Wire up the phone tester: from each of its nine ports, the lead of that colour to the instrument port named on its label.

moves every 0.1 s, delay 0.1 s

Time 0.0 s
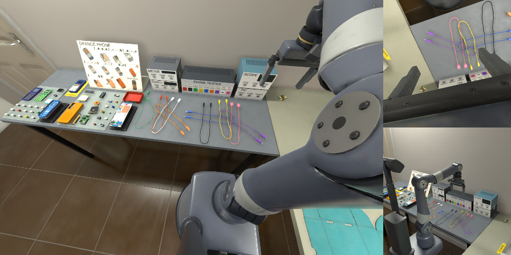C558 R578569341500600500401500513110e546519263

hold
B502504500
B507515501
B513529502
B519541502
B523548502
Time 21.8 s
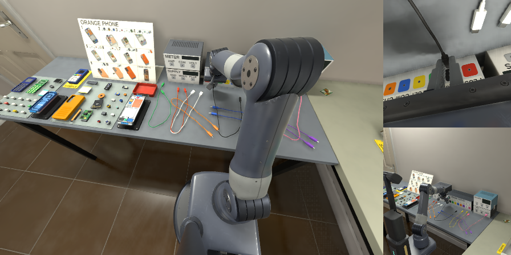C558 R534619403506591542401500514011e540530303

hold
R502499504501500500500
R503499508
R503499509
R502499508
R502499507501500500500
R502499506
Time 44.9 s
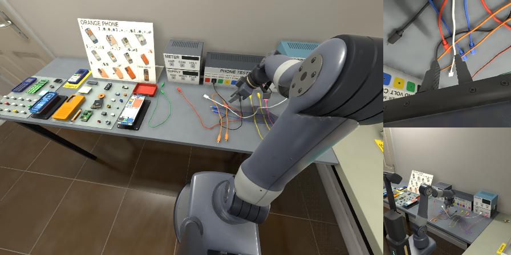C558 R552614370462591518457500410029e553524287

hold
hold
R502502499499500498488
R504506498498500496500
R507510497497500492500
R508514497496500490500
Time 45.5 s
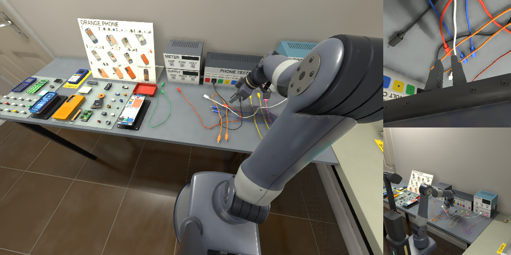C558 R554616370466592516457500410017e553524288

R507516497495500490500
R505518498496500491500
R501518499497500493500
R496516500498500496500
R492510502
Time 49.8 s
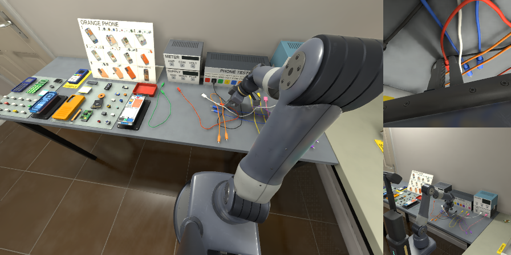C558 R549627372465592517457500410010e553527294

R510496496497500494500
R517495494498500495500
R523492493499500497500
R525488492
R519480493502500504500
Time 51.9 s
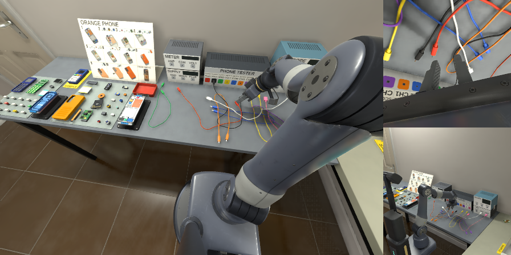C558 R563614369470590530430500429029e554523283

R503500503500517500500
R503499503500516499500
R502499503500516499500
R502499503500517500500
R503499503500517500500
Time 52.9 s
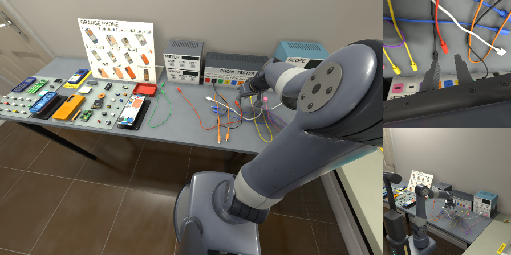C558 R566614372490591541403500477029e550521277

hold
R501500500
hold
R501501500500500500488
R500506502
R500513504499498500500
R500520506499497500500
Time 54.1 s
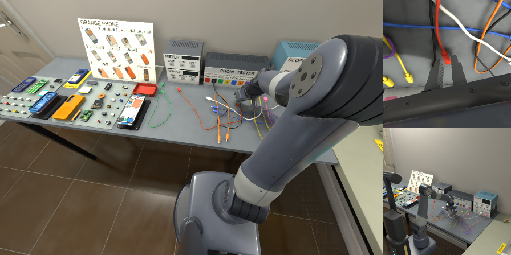C558 R566626376489591540403500475017e553524287

hold
R500501500
R500501500500500500483
hold
hold
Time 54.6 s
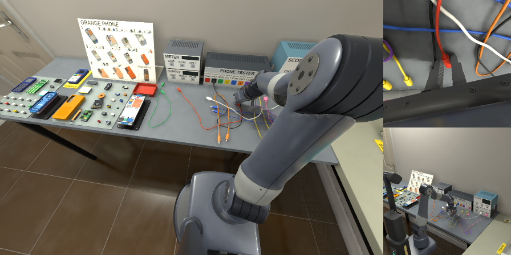C558 R566627377490591541403500475013e553524288

hold
hold
hold
R500495498
R500487495
R499476490
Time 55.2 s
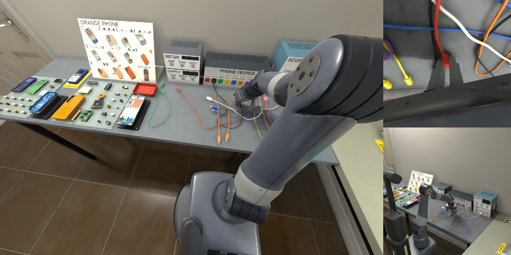C558 R566626376489591540403500474011e553524288

R495469485500501500500
R483472478500503500500
R471481473500505500500
R463489470501505500500
R461494470500505500500
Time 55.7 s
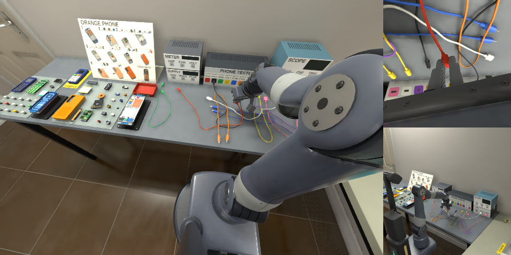C558 R557614366492591541402501480011e547520271

R460496471500506501500
R458497473500506501500
R455497478500507501500
R453497486500507501500
R451498497500507501500
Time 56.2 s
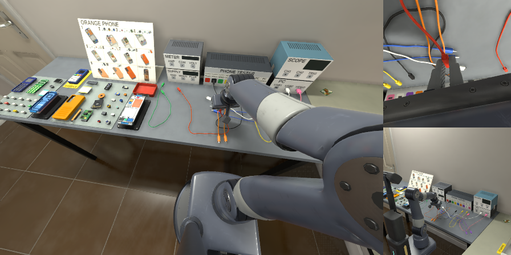C558 R533612352497590543400501492011e545519254

R452499507500508500500
R454500517500508500500
R458500525500507501500
R466501534500506501500
R475501541500505501500
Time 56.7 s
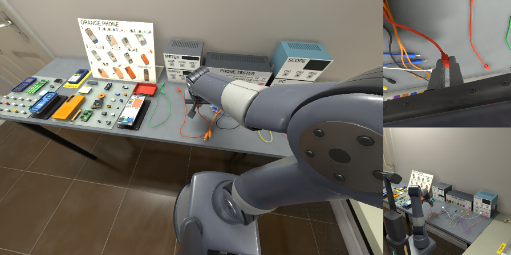C558 R509611360503590543400501506011e542519266

R485501546500504501500
R493501549501503500500
R498501551501502500500
R499501550501502500500
R500503549
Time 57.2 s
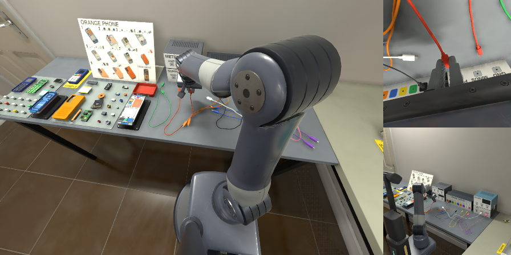C558 R503612386506591542401501512011e531525288

R500505545501501500500
R501511537
R501516527501501501500
R502515516
R502512510
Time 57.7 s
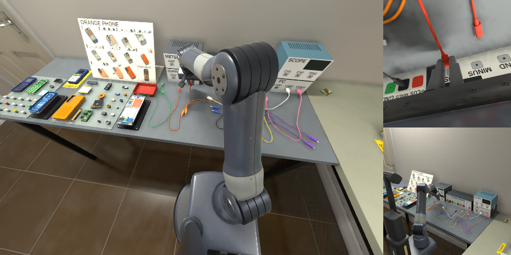C558 R503618406506590542401500514011e527534306

R502506504
R501501500
hold
hold
hold
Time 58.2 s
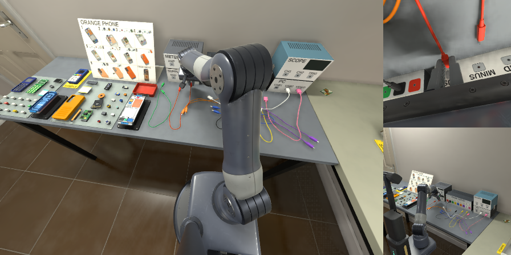C558 R503621408506590543401500514011e526536309

hold
R502499503502500499500
R503499507503500499500
R503499509503500500500
R503499509502500500500
R503498508
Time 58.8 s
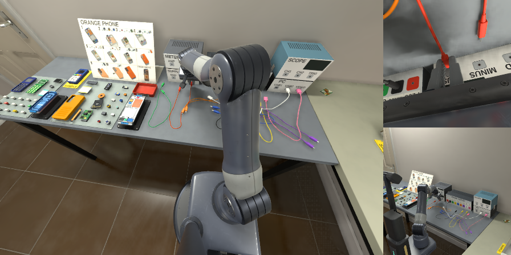C558 R503621410507589545401500514011e526537310

R502498506
R502499507501500500500
R502499510
R502499512502500500500
R502499513504500500500
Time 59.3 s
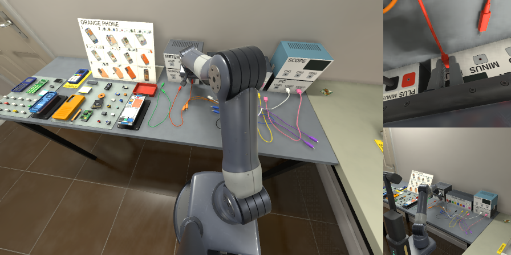C558 R504620415507588546401500514011e526539313

R502499514
R502499516505500500500
R502499516507499500500
R502499516509499500500
R502499513507500500500
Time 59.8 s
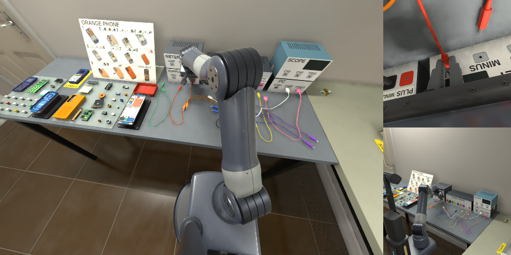C558 R505621417508588547401501514011e526540315

R501499510504500500500
R501499507502499500500
R501499504500499500500
R501499501499500501500
R501500500499500501500
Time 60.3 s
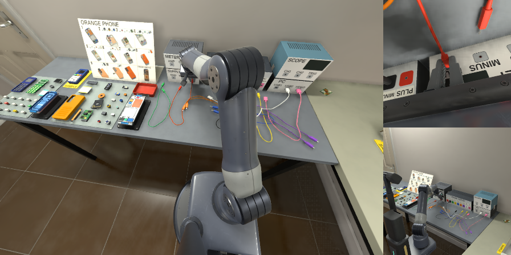C558 R505620416508587548401501514011e526540314

R501500499499500500500
hold
hold
R501500499499500500513
hold
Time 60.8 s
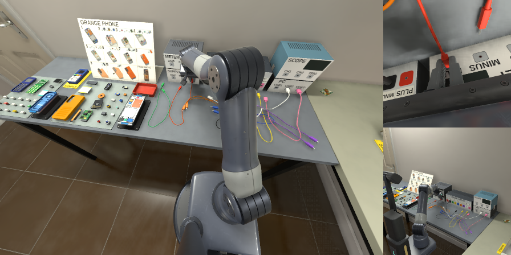C558 R504620416507588547401500514011e526540314

hold
hold
R500498499
R500494497
R500488493501500500506
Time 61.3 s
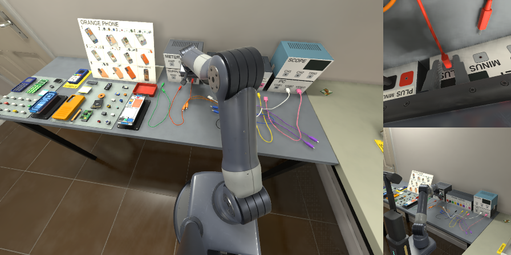C558 R504620416507589546401501514024e526540314

R502480488
R507475484
R522481484499500501500
R537490485
R546497486499499500500
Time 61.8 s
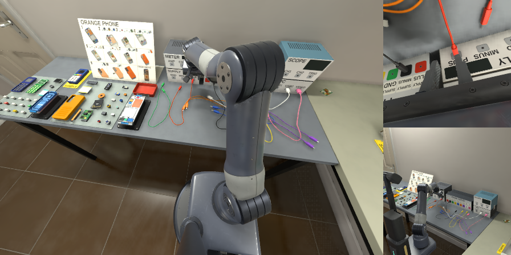C558 R511611409507588546401500514030e529534306

R548500486
R549501487499500500500
R548500488499500500500
R548501488499500500500
R549501487499500500500
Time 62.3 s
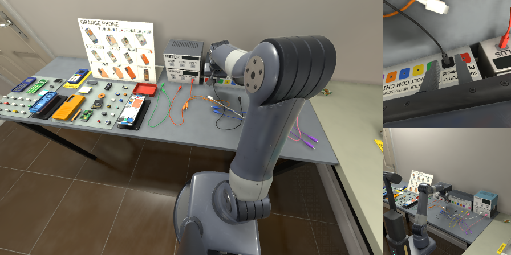C558 R536612402506589545401500513030e540528299

R549501487499499500500
R548501487499499500500
R549501487
R548501488499500500500
R548501487
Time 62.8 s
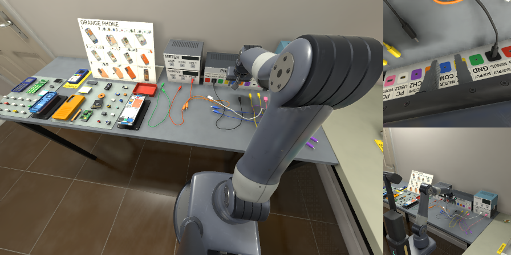C558 R562613396505590544401500512030e548526294

R547501488499500499500
R545501488499500499500
R540501490499500500500
R529500492
R518500495
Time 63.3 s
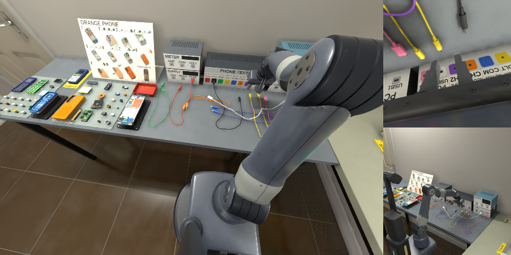C558 R586613390505591542401500511030e556526293

R508500497
hold
hold
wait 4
R499499500
hold
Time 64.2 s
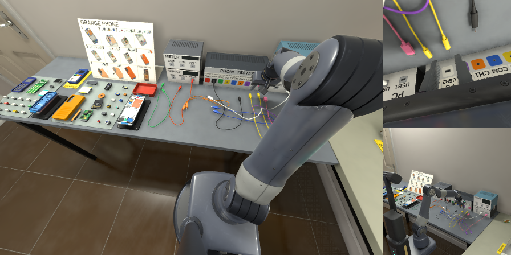C558 R589613389505591542401500511030e558527293

hold
hold
R500507499500499500488
R500515500500498500500
R499522501500498500500
R499524502500498500500
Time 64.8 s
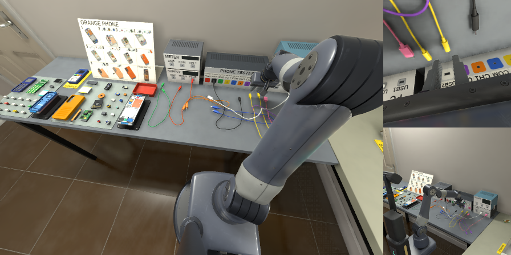C558 R588617389504591542401500510018e558527294

R499522503
R500518503
R500511502
R500505501
hold
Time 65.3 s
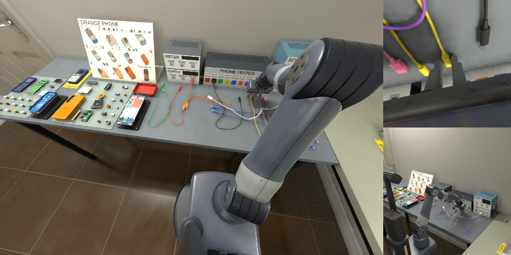C558 R588627391504591542400500508018e560530299

R500500500
R500500499500500500483
hold
hold
hold
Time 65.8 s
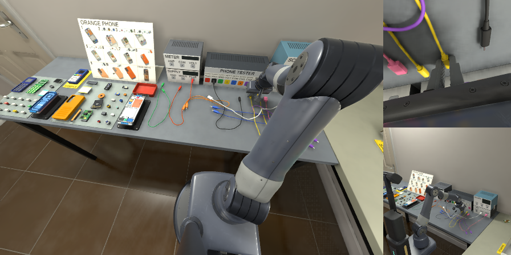C558 R588628391504591542400500508011e560530300

hold
hold
hold
hold
R500493498
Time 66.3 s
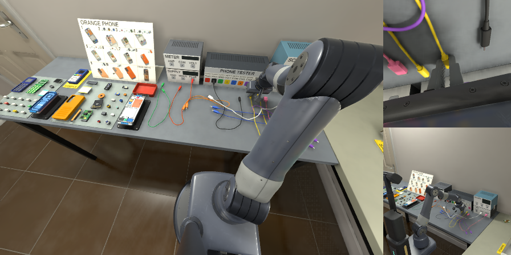C558 R588628391504591542400500508011e560530300

R500485495
R496474491
R489468487
R475471485
R462480484500501500500
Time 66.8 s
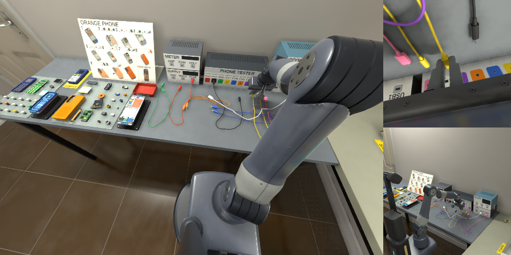C558 R586618388504591542400500508011e557527293

R454488486500502500500
R450493489
R449496495500501501500
R450498501500501501500
R451498509500501500500
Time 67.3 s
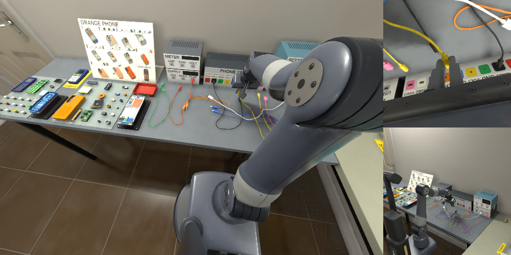C558 R561612382505591542401500511011e548522282

R456499515500501500500
R486501524500502501500
R515504531
R525510529
R519515522
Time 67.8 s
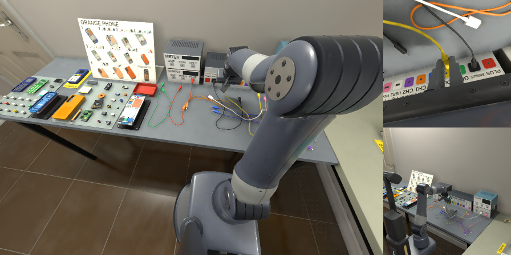C558 R549612392506591542401500514011e545525291

R511516515
R505513509
R502507504
hold
hold
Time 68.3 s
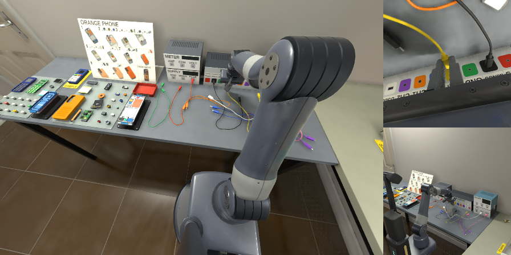C558 R554619400506591542401500514011e547529300

hold
hold
R501499504502500499500
R501499508503500499500
R501500509503501500500
R501500508
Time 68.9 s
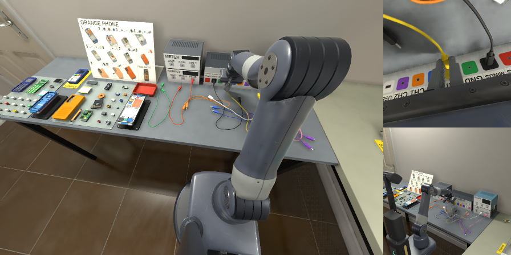C558 R554619402507589544401500514011e547529301

R502499506501500500500
R502499506
R502499508
R502499511502500500500
R502498512503500500500
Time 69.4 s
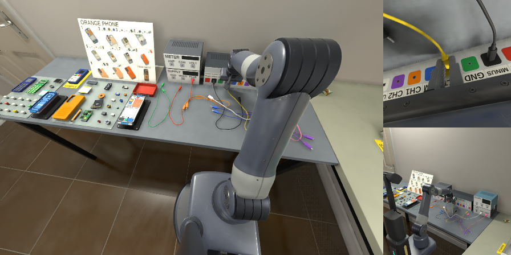C558 R555620407507589545401500514011e547531304

R502498513504500500500
R502498516505500499500
R502498516505500499500
R502498517507500499500
R502498516509499499500
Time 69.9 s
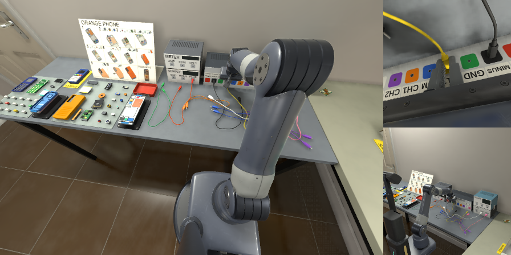C558 R555619409507589545401501515011e547532307

R502498513
R501499510505500500500
R501499507502500500500
R501499504500500500500
R500499501499500500500
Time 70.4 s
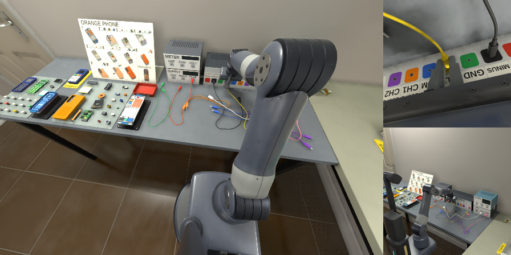C558 R555619409507588547401500514011e547532306

R500499499499500500500
hold
hold
R500499499500500501513
hold
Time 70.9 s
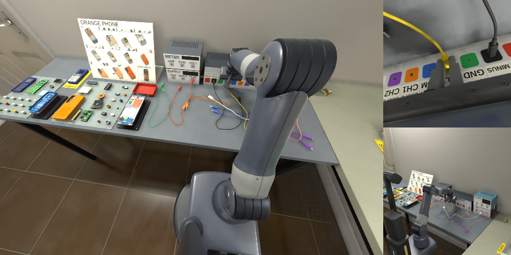C558 R555619408507589545401501514011e547532305

hold
hold
hold
R500494496
R499487492500499500511
R497479486500496500500
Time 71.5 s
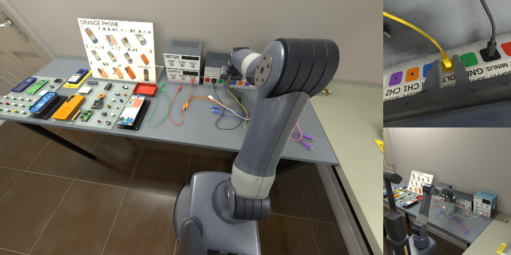C558 R555618407506589545401500514024e547531304

R493476482500492500500
R488484480499483500500
R482495481499475500500
R480502481499470500500
R479504481498468500500
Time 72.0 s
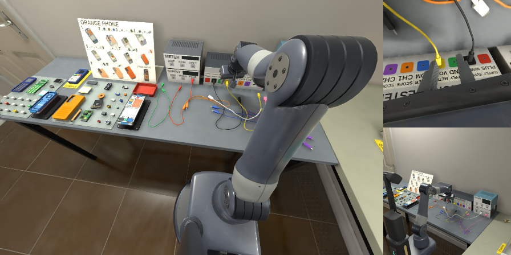C558 R548610398493589545401500484035e547526295

R479504482498468500500
R479505482499468499500
R480504482499470499500
R482503483499473500500
R487503488499479500500
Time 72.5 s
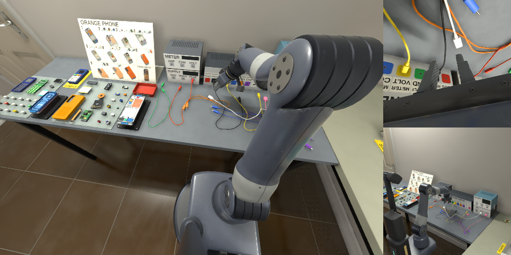C558 R537613389472591532426500433035e547526293

R492502492500487500500
R496500496500494500500
hold
hold
R497504502500502500488
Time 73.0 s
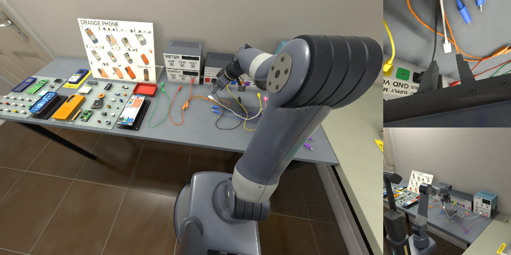C558 R534614386467591526438500421035e547526294

R493509505500505500500
R488515509500508500500
R485519512500509500500
R486519511500507500500
R490516508
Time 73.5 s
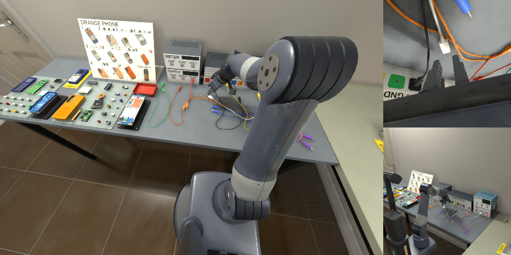C558 R528621390470591529430500429023e545528298

R493515506
R496514504
R502507499
R507502492500501500500
R510499489
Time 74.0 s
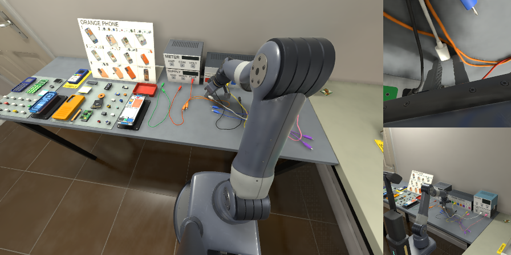C558 R526628392471591530429500430023e544531303

R509500490
R507500493
R504499495
hold
hold
